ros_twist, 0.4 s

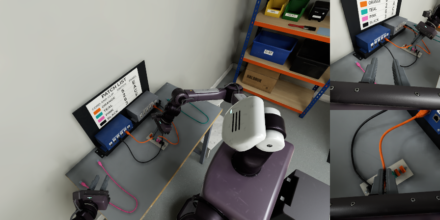R 510 -88 68, 27 51 -82, 89 -47 0, 4. L 479 266 232, 53 -75 -39, -82 -57 0, 30. Base. Camera 80 298 965, 43 -49 -76, -79 -60 -6

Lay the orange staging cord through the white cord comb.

right_twist: {linear: {x: 0.042, y: -0.033, z: 0.001}, angular: {x: -0.18, y: 0.07, z: 0.68}}
right_gripper: {position: 0.000}
left_twist: {linear: {x: 0.000, y: 0.000, z: 0.000}, angular: {x: 0.00, y: 0.00, z: 0.00}}
left_gripper: {position: 0.030}
cmd_vel: {linear: {x: 0.000, y: 0.000}, angular: {z: 0.000}}
